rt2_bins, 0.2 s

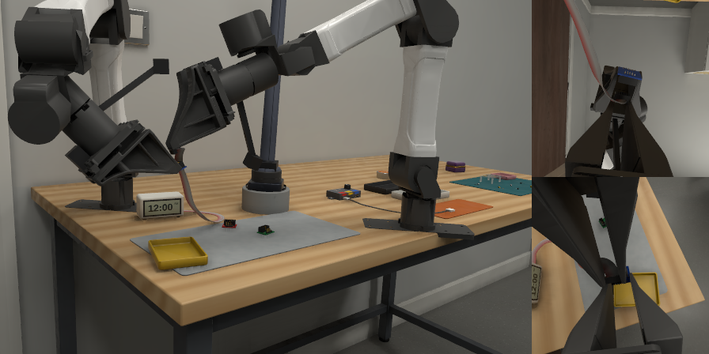R 297 -109 134, -33 60 -73, 80 59 12, 24. L 287 -105 166, 58 -72 -39, 80 59 12, 16. Camera 973 112 252, -98 -11 -18, -12 99 4

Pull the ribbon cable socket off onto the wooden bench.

0 128 128 128 128 127 128 208 129 125 137 116 130 130 235
